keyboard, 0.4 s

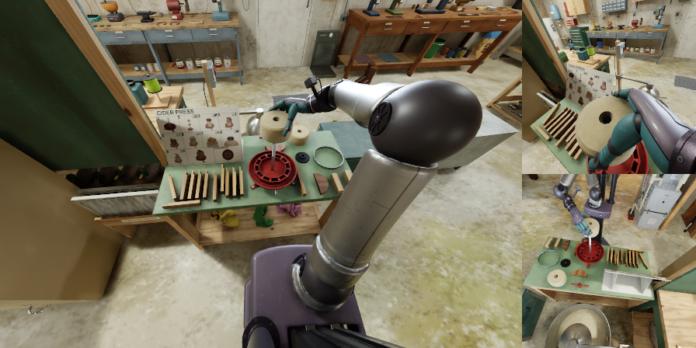R 58 418 546, -63 74 -24, -36 0 93, 96, tips 15 -22 119, 21 113 120, 4 112 123, -13 108 121, -28 104 102. Base. Camera 773, 0 81 59, 100 0 0

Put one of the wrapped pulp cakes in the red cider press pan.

> f25 w2 thumb 2 1 0 middle 0 -1 1
